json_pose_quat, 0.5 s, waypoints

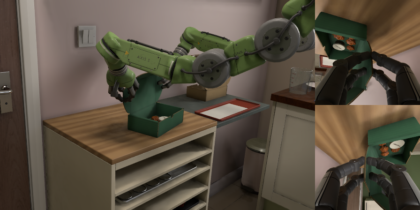R 660 -162 1011, 25 61 -75, -93 36 -2, 0, tips 18 -9 144, 18 4 142, -18 8 144, -18 -5 143. L 673 84 1013, 18 -63 -75, 97 26 2, 0, tips 18 12 145, 18 -1 144, -18 -7 144, -18 6 145. Base. Camera 73 1050 1327, 42 -86 -29, -89 -45 5
{"right": {"position": [0.660, -0.162, 1.011], "rotation": [0.295, -0.532, 0.770, 0.193], "gripper": 0.000, "thumb": [0.018, -0.009, 0.144], "index": [0.018, 0.004, 0.142], "middle": [-0.018, 0.008, 0.144], "ring": [-0.018, -0.005, 0.143]}, "left": {"position": [0.673, 0.084, 1.013], "rotation": [0.285, 0.574, 0.739, -0.208], "gripper": 0.000, "thumb": [0.018, 0.012, 0.145], "index": [0.018, -0.001, 0.144], "middle": [-0.018, -0.007, 0.144], "ring": [-0.018, 0.006, 0.145]}, "base": [0.000, 0.000, 0.000]}

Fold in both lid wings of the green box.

{"right": {"position": [0.647, -0.156, 1.012], "rotation": [0.325, -0.401, 0.844, 0.145], "thumb": [0.018, 0.007, 0.136], "index": [0.018, -0.015, 0.130], "middle": [-0.018, -0.018, 0.129], "ring": [-0.018, 0.016, 0.130]}, "left": {"position": [0.660, 0.080, 1.014], "rotation": [0.319, 0.442, 0.823, -0.163], "thumb": [0.019, -0.007, 0.135], "index": [0.018, 0.025, 0.127], "middle": [-0.018, 0.019, 0.129], "ring": [-0.018, -0.021, 0.128]}}
